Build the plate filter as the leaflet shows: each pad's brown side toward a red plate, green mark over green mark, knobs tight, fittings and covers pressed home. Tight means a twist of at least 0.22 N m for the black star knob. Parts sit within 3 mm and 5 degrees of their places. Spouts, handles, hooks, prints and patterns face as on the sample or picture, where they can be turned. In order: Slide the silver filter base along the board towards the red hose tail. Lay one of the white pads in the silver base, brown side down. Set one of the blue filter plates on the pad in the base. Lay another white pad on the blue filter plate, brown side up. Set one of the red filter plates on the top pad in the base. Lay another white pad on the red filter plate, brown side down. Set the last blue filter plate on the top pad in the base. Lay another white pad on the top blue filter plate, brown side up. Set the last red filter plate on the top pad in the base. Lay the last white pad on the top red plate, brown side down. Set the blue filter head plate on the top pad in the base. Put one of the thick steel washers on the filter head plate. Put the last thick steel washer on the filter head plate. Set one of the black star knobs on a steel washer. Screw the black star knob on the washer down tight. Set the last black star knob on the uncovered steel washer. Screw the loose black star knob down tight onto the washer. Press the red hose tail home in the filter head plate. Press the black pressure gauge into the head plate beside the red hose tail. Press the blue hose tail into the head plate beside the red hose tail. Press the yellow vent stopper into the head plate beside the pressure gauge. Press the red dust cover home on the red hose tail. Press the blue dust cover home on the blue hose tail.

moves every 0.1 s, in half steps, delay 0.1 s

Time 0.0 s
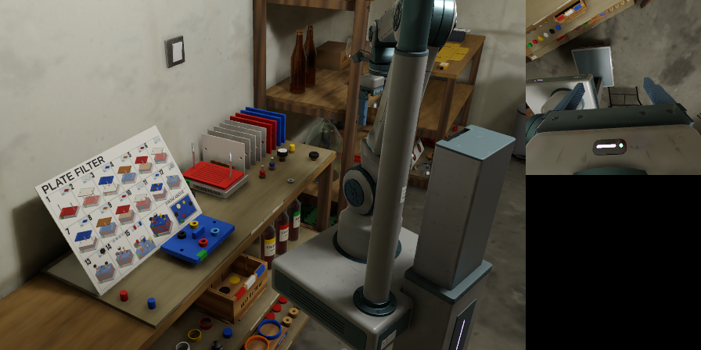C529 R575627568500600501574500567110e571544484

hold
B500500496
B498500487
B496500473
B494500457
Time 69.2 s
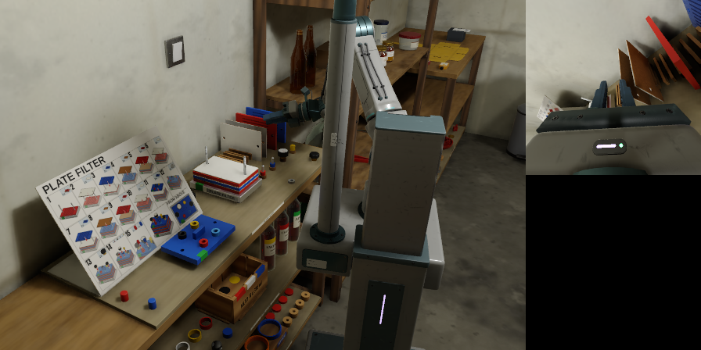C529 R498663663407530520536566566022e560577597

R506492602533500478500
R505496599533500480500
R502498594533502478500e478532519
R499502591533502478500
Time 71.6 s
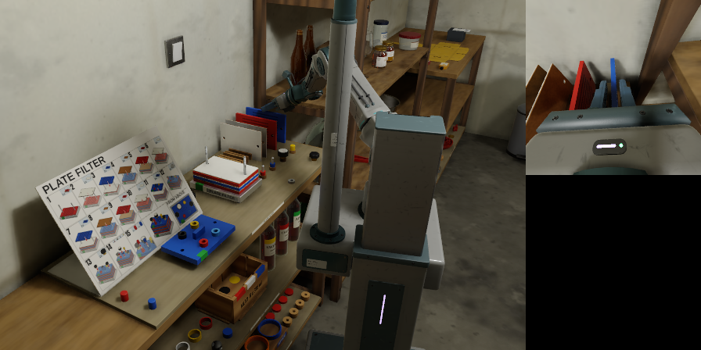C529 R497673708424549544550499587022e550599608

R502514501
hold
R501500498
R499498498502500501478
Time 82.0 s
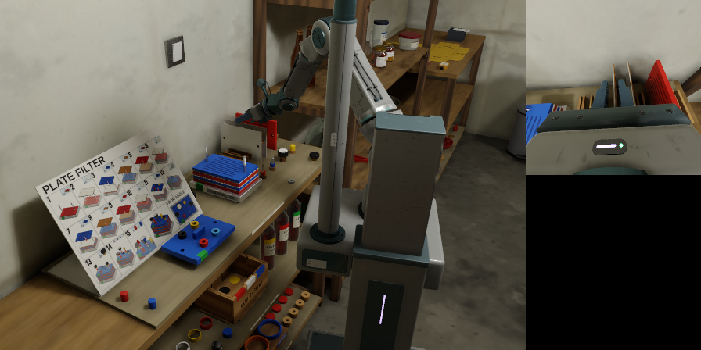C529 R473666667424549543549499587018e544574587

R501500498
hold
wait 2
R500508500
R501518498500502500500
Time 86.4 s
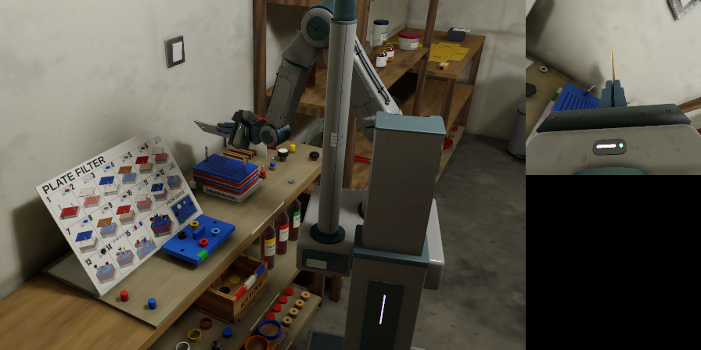C529 R460650604427518566529421554003e529560543

R488528468529516477500
R491530473529516477500
R492534477527518477500
R494536484525518478500e444546457
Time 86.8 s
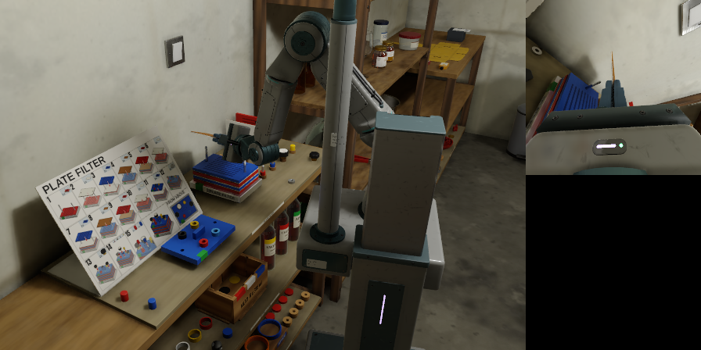C529 R458657598438514577520408533003e518567536

R496532486523516479500
R496524491517512484500
R497516495509508490500
R500508500
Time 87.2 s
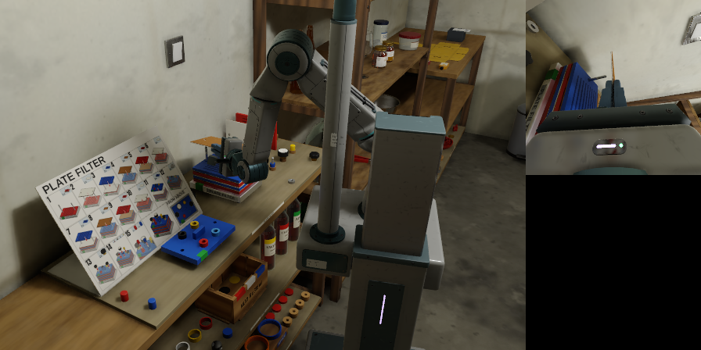C529 R457663595448510585510402518003e511574529

R502504501502500499500
hold
R500500500
hold
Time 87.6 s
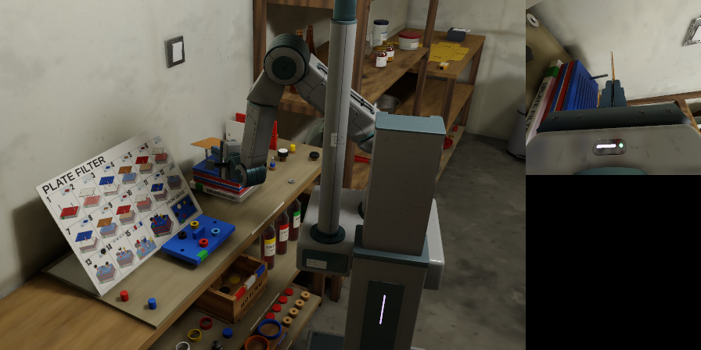C529 R457663595448510585509402517003e510575529

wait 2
R502506501
R502512499498500501500
R502520499
R502524501
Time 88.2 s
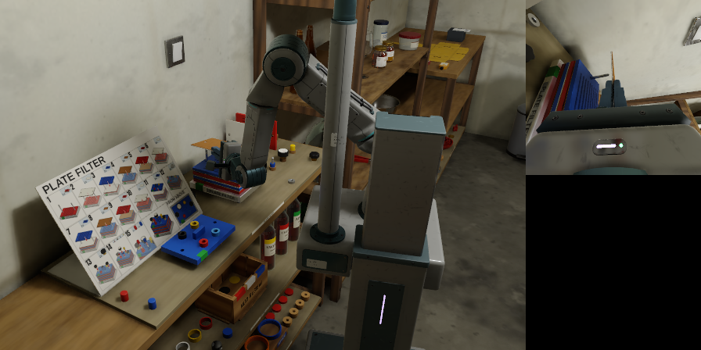C529 R457665595448510585510402518003e509576530

R502528501
R500532500
R500538500
R500542500
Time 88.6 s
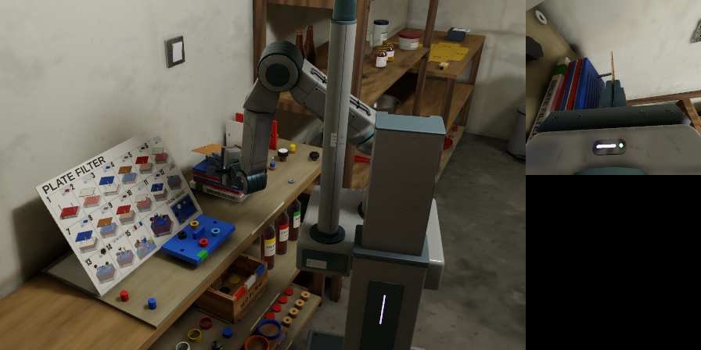C529 R457670595448510585510402518003e506580530

R500536500
R501524498
hold
R500504500500500500510
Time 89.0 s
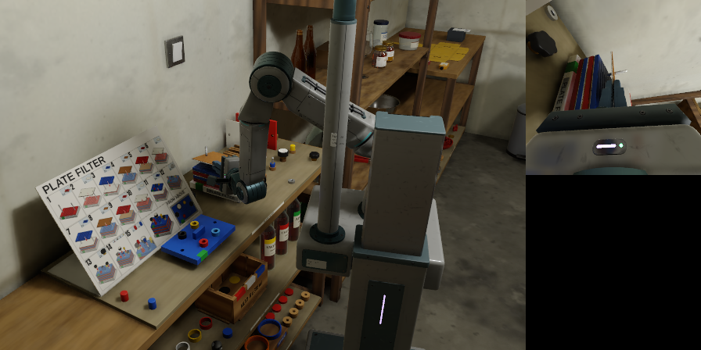C529 R457677595448510585510402518003e501586530

hold
hold
hold
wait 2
R502496486
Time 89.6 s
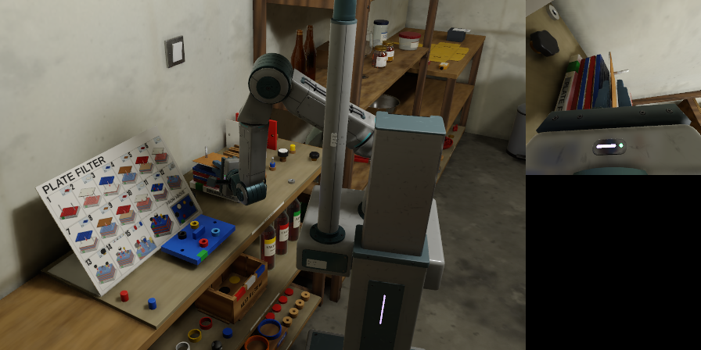C529 R457678595448510585510402518013e501587530

R502494471
R502490457
R502488455499500502500
R509482469494498507500
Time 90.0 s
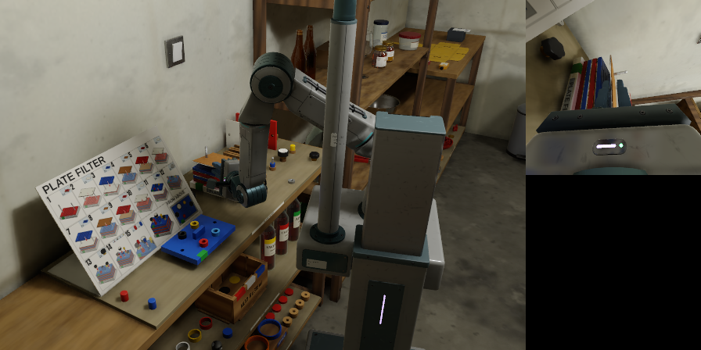C529 R457676589448510585510402518013e502585528

R518472488488494511500
R528462510482490518500
R533454522477486523500
R533456537472484525500
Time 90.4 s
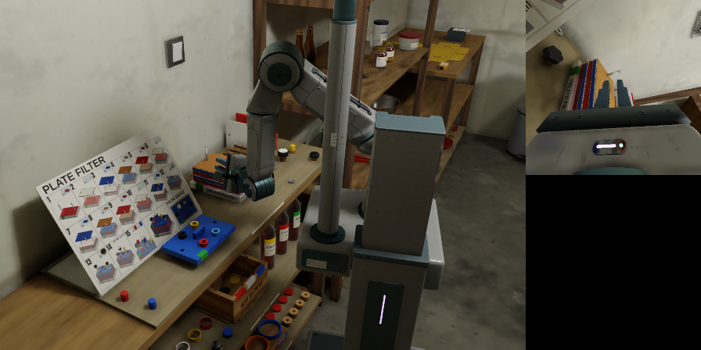C529 R462669588442513580519406529013e509576530

R534460549470484525500
R534466562468486524500
R532470569466486524509
R533474580464486523500
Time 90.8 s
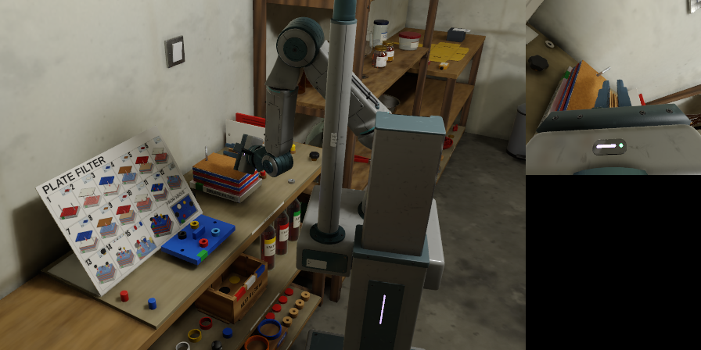C529 R468662600431519570530419551021e522566543

R533478588465488521500
R531480596463488519500
R529482602464490517500
R529486610464492517500
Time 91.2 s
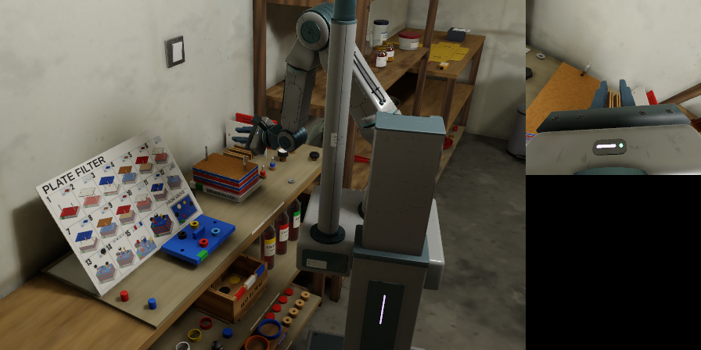C529 R475658619423525559535439571022e535561558

R528490612463494514500e546502563
R528496614464496510500e539508561
R528498614466498509500e537514560
R528500614469500508500e534522564
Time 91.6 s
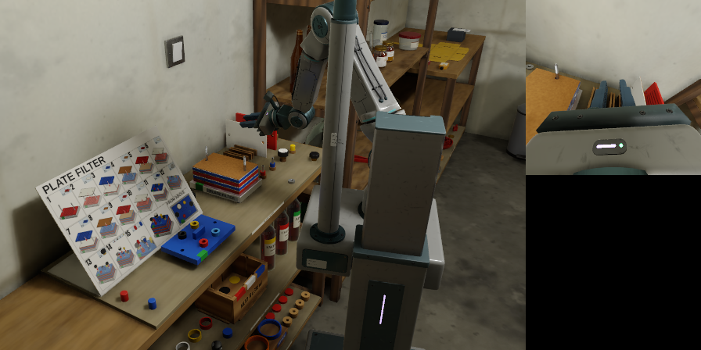C529 R480656642420532550537461584022e543562571

R525504615469502506500e528528562
R523506615470504504500e522532562
R523512617472506502500
R520516618473508501500
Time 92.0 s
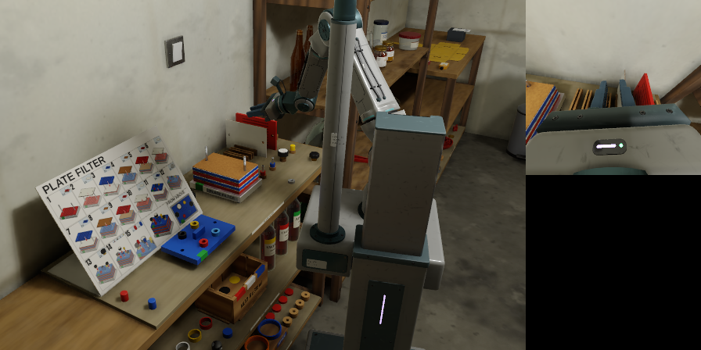C529 R485657666420539545540479589022e548569584

R519522616475510501500
R512530603475512501500
R507538585477514500500
R500534558484510499500
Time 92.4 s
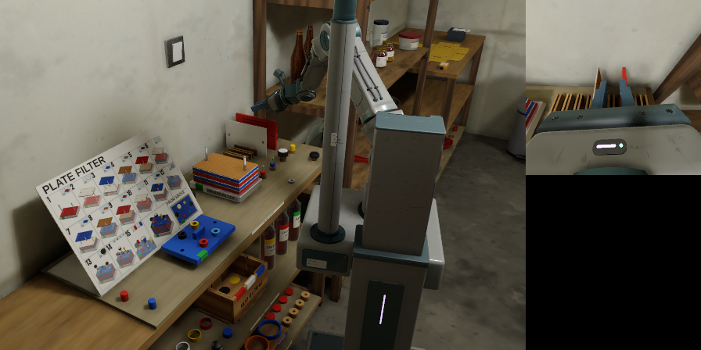C529 R488662685422546543546493589022e550577593

R497526532490508499500
R499512512496504501500
hold
R500500500
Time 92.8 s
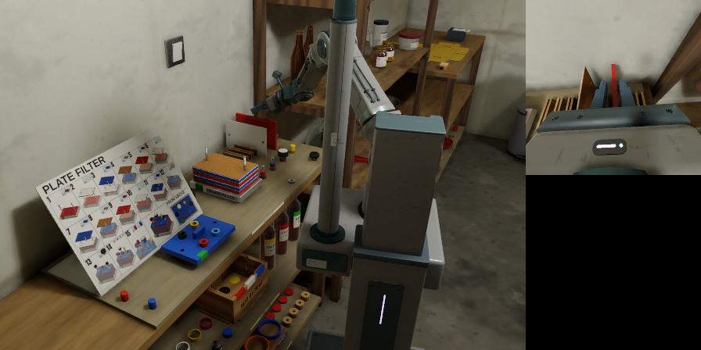C529 R487666691424549544549499587022e549584599

hold
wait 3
R500508500
R500518500e491512504
R502534501
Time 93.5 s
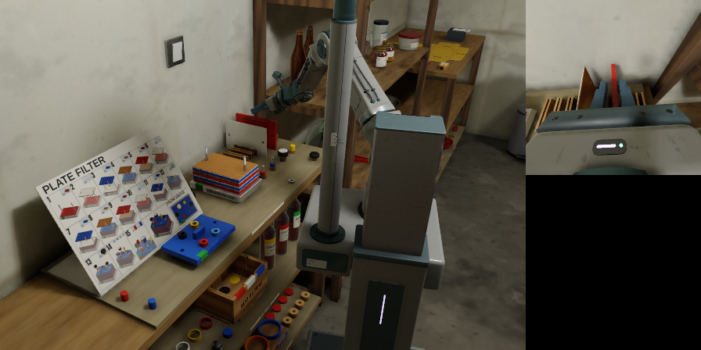C529 R487668691424549544549499587022e549585599

R500540500
R502538499
R502528499
R501514498
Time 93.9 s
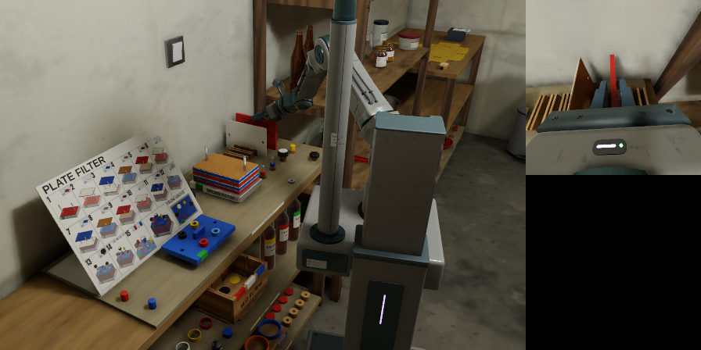C529 R487675691424549544549499587022e547589601

R500506500
hold
R500500500500500500478
hold
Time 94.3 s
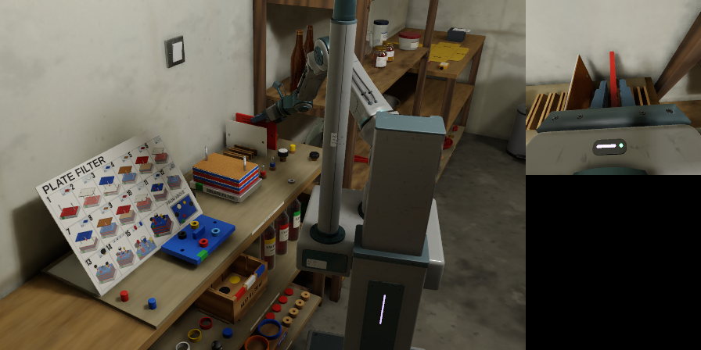C529 R487676691424549544549499587013e547590602

R500498500
hold
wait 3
R500484500
R502466501
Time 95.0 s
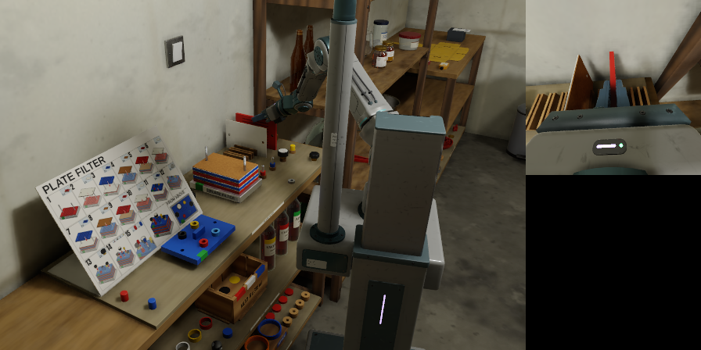C529 R487675692424549544549499587009e547589602

R505436497
R510414495
R513396491
R515394485502498501500
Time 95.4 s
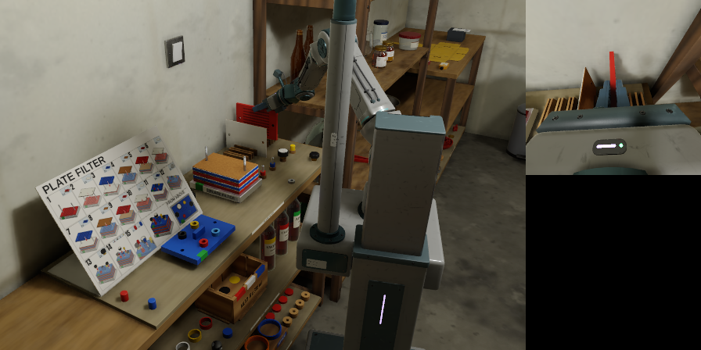C529 R489660691424549544549499587009e550580596

R508402473506492502500
R498408458510488503500
R486420434511484505500e511446447
R477430414515484506500
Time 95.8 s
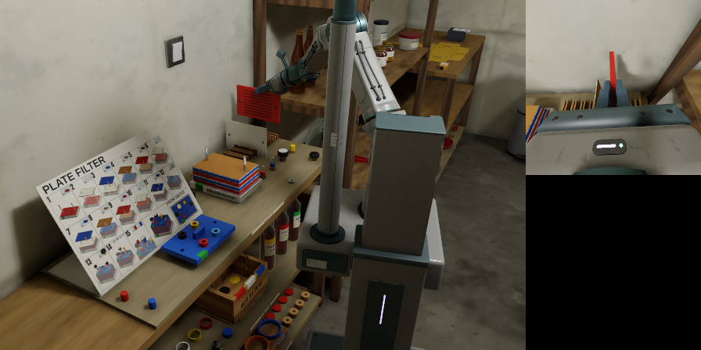C529 R489641683421545541544495590009e554569586

R468450399517484505500
R464464394520484504500
R462478392522486502500
R460486393524490503500
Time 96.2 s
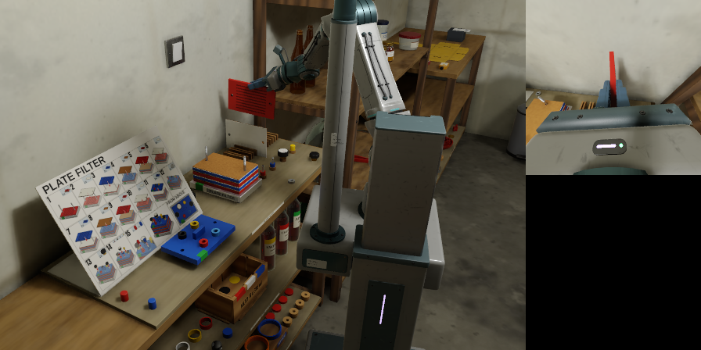C529 R483634662416538538534483592009e556559574

R460494393529492500500
R460500393532494499500
R459506395535498495500e482480441
R461512397537502494500e473486442
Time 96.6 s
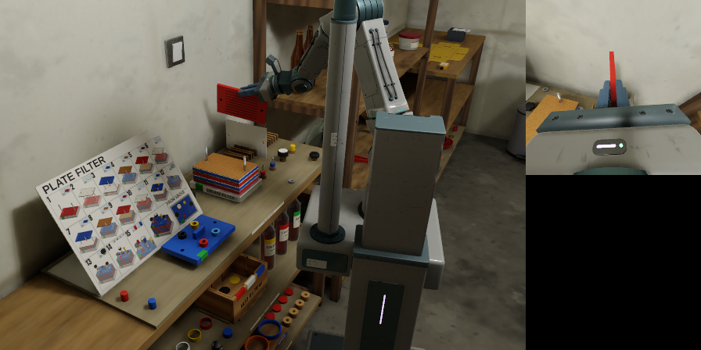C529 R475634640414530542531464588009e555554562

R463516404538506492500
R466520413538508490500
R471522421537510488500
R473524428535510485500
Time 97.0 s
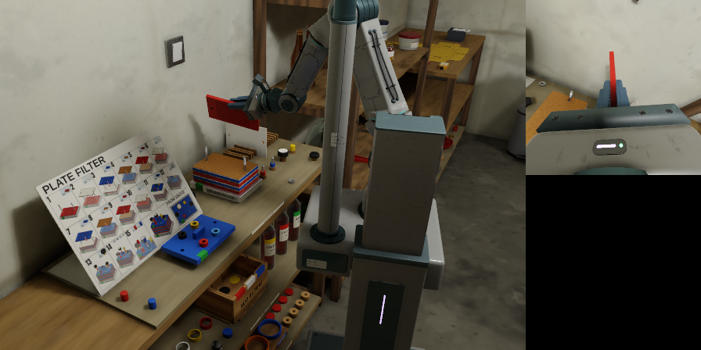C529 R468638622418523553532442575009e548553553

R474526432536512483500
R476530437534514483500
R477534441533516480500
R480534446533516480500
